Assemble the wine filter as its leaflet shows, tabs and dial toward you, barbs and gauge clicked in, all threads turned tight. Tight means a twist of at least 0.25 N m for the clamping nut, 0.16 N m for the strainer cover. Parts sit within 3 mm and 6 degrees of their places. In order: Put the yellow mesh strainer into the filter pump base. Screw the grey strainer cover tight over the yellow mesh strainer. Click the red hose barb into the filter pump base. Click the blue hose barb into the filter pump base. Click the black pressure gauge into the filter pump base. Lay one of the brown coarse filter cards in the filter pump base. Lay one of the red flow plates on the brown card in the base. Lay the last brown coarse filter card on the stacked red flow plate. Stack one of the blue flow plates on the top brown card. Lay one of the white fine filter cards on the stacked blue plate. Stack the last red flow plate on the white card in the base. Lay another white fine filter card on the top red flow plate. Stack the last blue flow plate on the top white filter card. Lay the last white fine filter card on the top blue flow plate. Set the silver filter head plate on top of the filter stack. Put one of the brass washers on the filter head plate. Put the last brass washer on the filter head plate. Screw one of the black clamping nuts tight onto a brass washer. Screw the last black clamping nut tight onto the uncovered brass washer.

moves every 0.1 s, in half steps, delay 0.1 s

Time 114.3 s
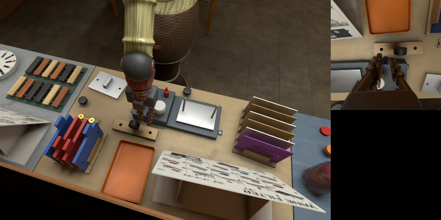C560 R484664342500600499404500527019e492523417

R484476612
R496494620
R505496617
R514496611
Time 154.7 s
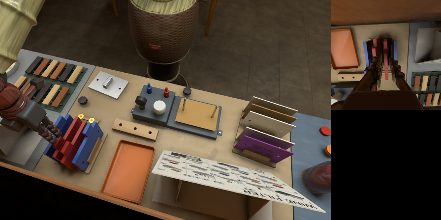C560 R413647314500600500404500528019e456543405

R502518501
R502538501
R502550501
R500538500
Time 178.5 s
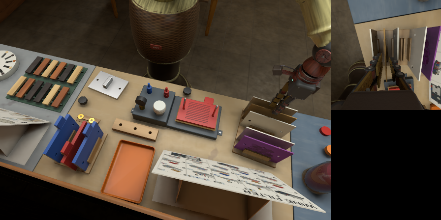C560 R605658345499600500462500408019e554531420

R498518503
hold
hold
hold
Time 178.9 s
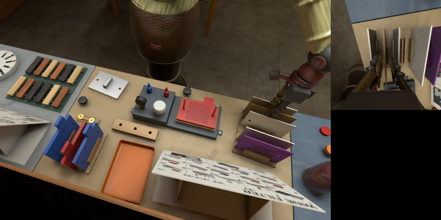C560 R605662345500600500462500408019e555533419

hold
hold
R499496502498500499481
hold
hold
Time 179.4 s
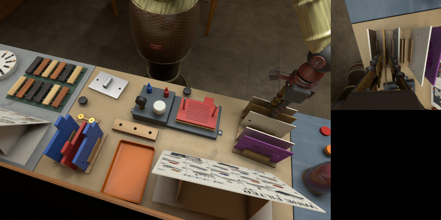C560 R605662345500600500462500408019e555533419

hold
hold
hold
hold
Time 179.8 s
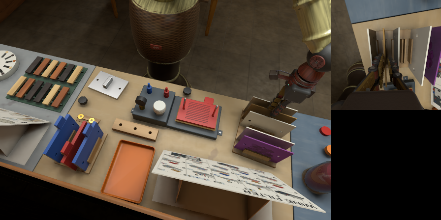C560 R605662345500600499462499408007e554533419

hold
hold
hold
R498496503
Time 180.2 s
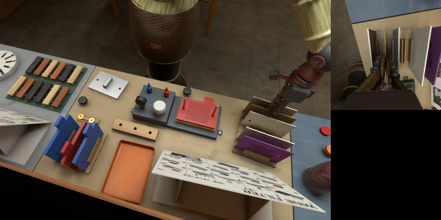C560 R605662345500600500462500408003e554533419

hold
R498486503
R499466504
R500446503
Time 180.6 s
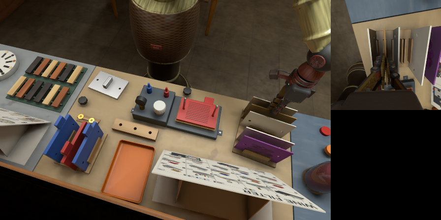C560 R605661345500600499462500408003e554533419

R498434503
R490428507501500496500
R481422513500500490500
R463418521496500478500
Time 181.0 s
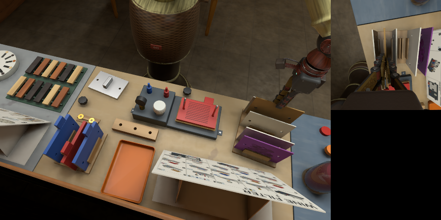C560 R604648346502600499462500408003e552526422

R446410528493500468500
R436410531487500464500
R438422529480500466500
R443442525471500475500
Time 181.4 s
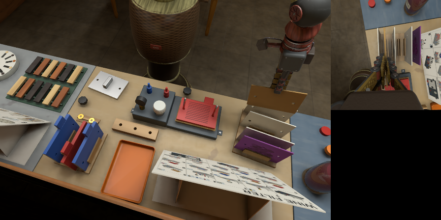C560 R594631351524597492462501407003e537508433

R447460519467500484500
R450474516461502492500
R449484513460504498500
R450494511459506503500
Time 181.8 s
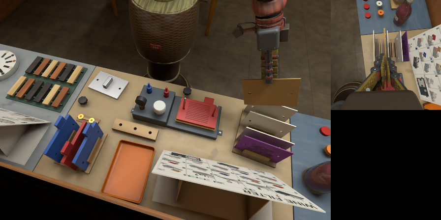C560 R584624355534589469461483409003e524496448

R450502508460506508500
R450514508462508512500
R453520508462508515500
R457526509463508518500
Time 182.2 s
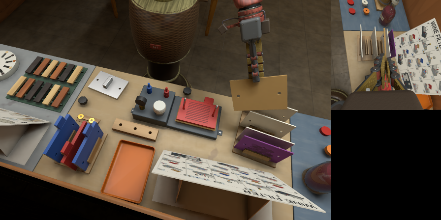C560 R574625356527578444459457420003e521494458

R459526510465510522500
R462524512467512526500
R462522515470512528500
R464522516472512529500
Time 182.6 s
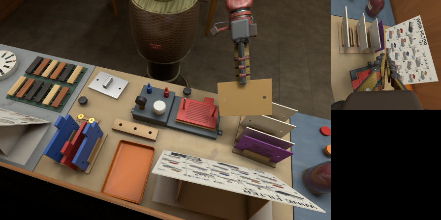C560 R566630358512565425463433436003e526495456

R464524516472514529500
R466528517472514529500
R464530519472514529500
R463532521472512529500
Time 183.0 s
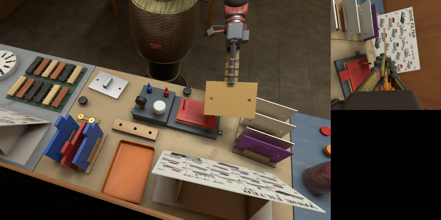C560 R558636361493550414474416453003e537501451

R462534522472512529500
R460536525469510527500
R460538528465508524500
R459542530463506521500
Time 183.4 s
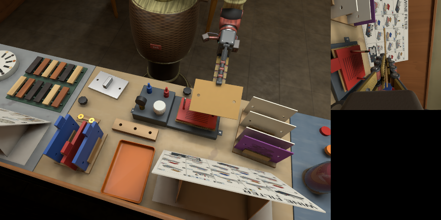C560 R550643365478529407489404473003e551516443

R461544531462502515500
R467544526467500511500
R478544521477498508500
R487542511488500504500
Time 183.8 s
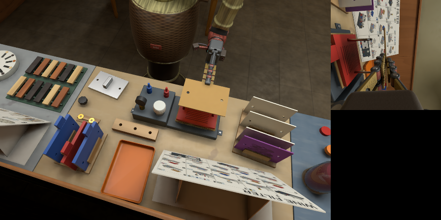C560 R543651370474504403499400496003e564541434

R495540507494500501500
R498528503
R499514504
hold
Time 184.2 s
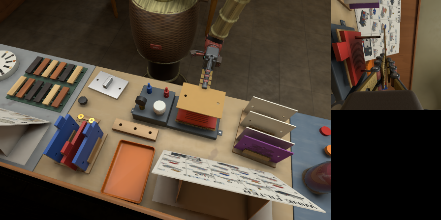C560 R542659371474500403501400500003e567554431

Re468500528
hold
hold
R499500502498500499500
R499504502
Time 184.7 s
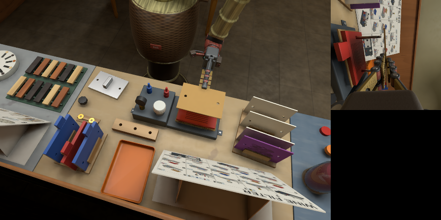C560 R542659371474500403501400500003e568554431

R497508500
R499506502
R498506503
R498504503
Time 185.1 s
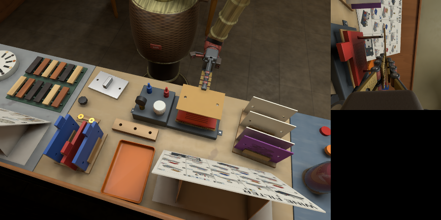C560 R542661371474500403500400500003e568557430

R499506502
R499506502
R499508502
R498508503
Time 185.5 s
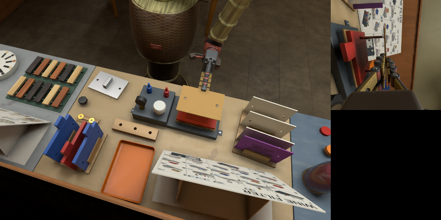C560 R542662371474500403500400500003e568559430

R499508502503500500500
R499508502
R499508502506500499500
R498506503
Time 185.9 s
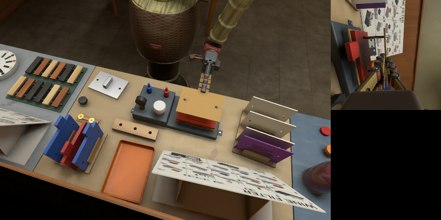C560 R542665371474501403500400499003e569560429

hold
hold
hold
R499516502508500496500
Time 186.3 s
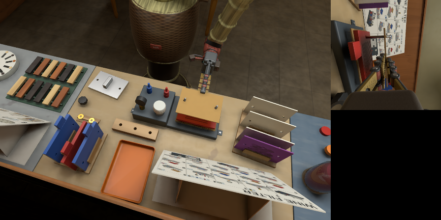C560 R542666371474503403500400497003e569560429

R499536502516500494500
R499542502519500494500
R500534500518500496500
R499518502
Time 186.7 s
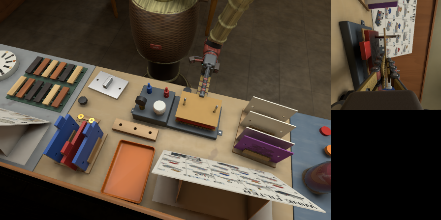C560 R542673371475513404497401487003e568560429

hold
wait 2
R499496502500500500513
hold
hold
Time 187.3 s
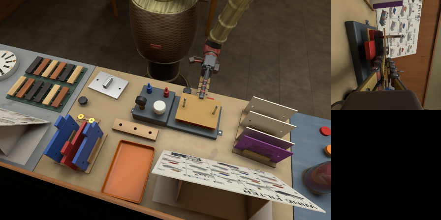C560 R542675371475517405496401484003e568559429

hold
hold
hold
hold
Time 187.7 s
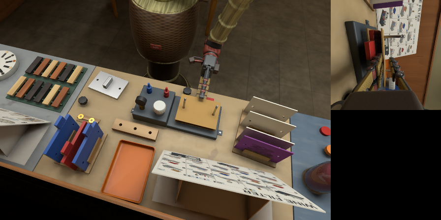C560 R542675371475517405496401484019e568559429

hold
R503494524
R513486561
R514476574501500496500
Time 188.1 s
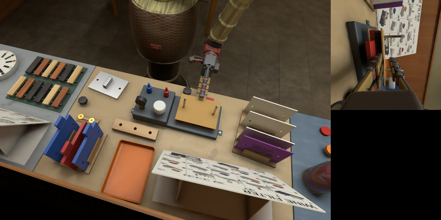C560 R542675373475517405496401484019e569559429

R503468551499502487500
R469460510505506472500
R428450473515514452500
R396444453524522439500
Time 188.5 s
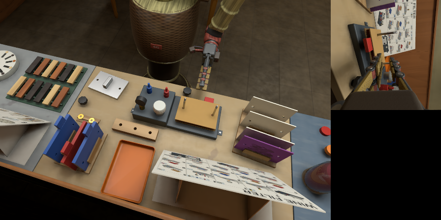C560 R541668381475523406483403481019e571552437

R381448450531530436500
R378454455536534439500
R381458457539538442500
R382462455539540442500
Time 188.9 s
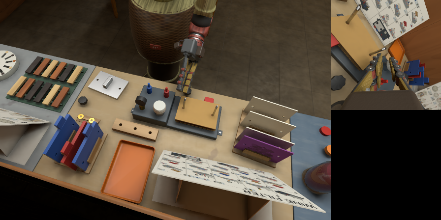C560 R517659370473554420439426471019e537521432

R383466451537540441500
R386468450533538443500
R396470453530532448500
R408474457526526453500
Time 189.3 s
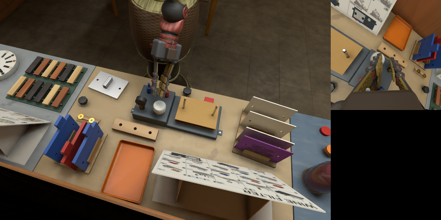C560 R493653360482581444409465478019e506501441

R406478456528526454500
R395476447535528451500e414522466
R386474436540530455500e412536437
R379478431542530469500
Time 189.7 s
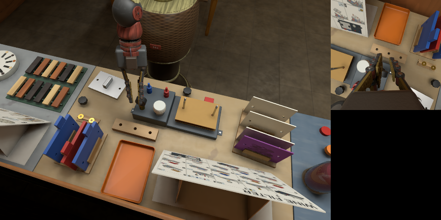C560 R473648350503593464400501493019e489501441

R381478430539532486500
R383480429534530500500
R391480432527528510500
R402484438522524513500
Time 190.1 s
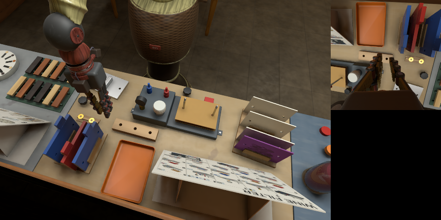C560 R448644334507599489402509516019e475512425

R426498449518520513500
R458520470510512507500
R486532488503504502500
R500520500
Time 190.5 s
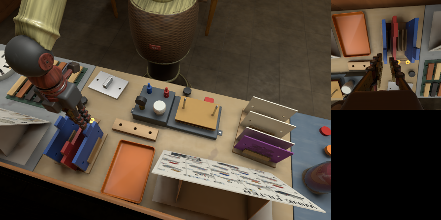C560 R434646325501600500404501528019e468525414

hold
hold
R504498501500500500500
hold
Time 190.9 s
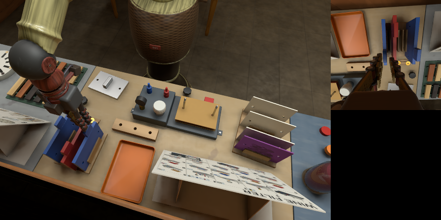C560 R434647326500600500404500528019e468526413

R502498501
hold
hold
hold
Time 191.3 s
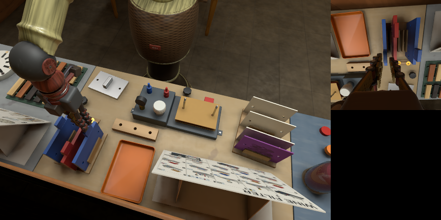C560 R434647325500600500404500528019e468527412

hold
R502498501
hold
hold
R502496504
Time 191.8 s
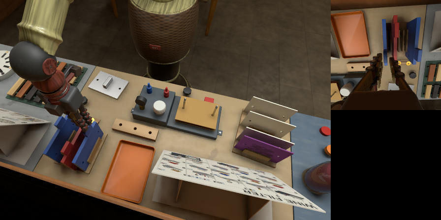C560 R434648325500600500404500528019e468527412

hold
R500498503
R500514503
R500534503
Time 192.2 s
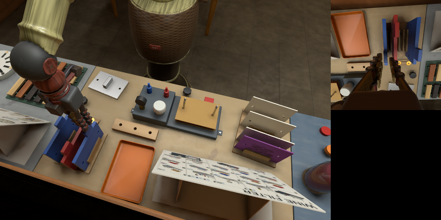C560 R435648325500600500404500528019e468527413

R500544503
R500540500
R500524503
hold
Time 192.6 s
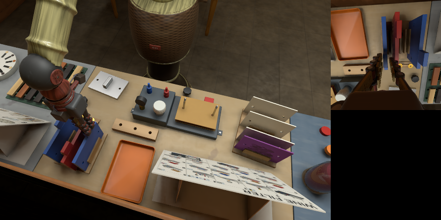C560 R435656325500600500404500528019e467530410

hold
hold
hold
hold
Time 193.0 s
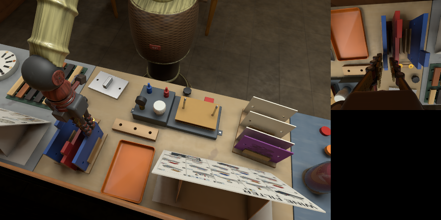C560 R435657325500600500404500528019e467531410

hold
R500496503500500500481
R500496503
hold
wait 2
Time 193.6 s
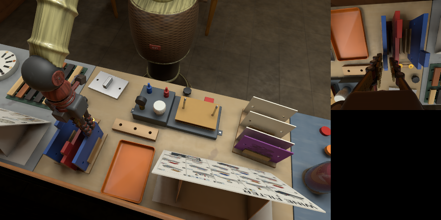C560 R435657325500600500404500528019e467531410

hold
hold
hold
hold
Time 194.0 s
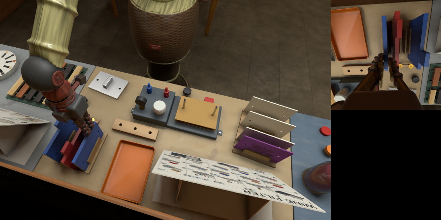C560 R435657325500600500404500528012e467531410

hold
hold
R502498501499500502500
R502494501500498503500
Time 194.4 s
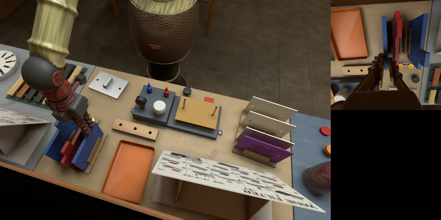C560 R435657325500600500404500528011e467531410

R502478501
R502458501
R500438503
R501432506
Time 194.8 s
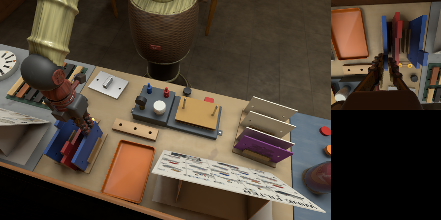C560 R435654325499600500404499527011e468529411

R501440508494494498500
R505454511489488495500
R511472520483480493500
R516482526479474492500
